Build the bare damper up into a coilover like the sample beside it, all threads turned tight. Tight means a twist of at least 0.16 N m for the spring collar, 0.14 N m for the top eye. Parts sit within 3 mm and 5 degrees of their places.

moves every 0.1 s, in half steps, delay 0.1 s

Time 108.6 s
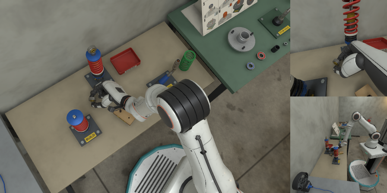C571 R460769336434573486479500598005t522548676i525586677m507562603r486557591l470556582e529626288

Rm501500496r500500496l501501497
Rt501506499i499494499m501500496r500501496l501501497
Rm501500496r500501496l500501497
R502488499m501500496r500501496l500501497
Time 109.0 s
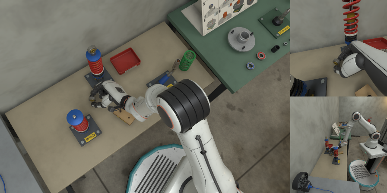C571 R460769336434573486479500598005t522548676i524587677m508562597r486557586l470557578e529626289

R501468497t501508498i500493498m501500496r500501496l500501497
R504444494500498500500m501500496r500501496l500501497
R512424486500492500500t501510497i500490497m500501496l500501497
R519410477500488500500t501512497i501488497r499502498
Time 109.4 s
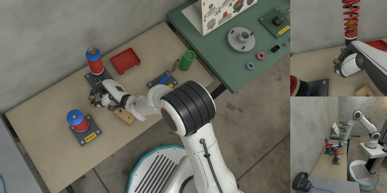C571 R460763336434573485478500598005t522548676i523586678m509562592r486558582l469559574e532621285

R523404471498486501500t501514496i502486496m500501498
R523402467498482501500t502516495i503484495r499502499
R522400465500480500500t502518495i503482494
R520400461500480500500t502519494i503481493
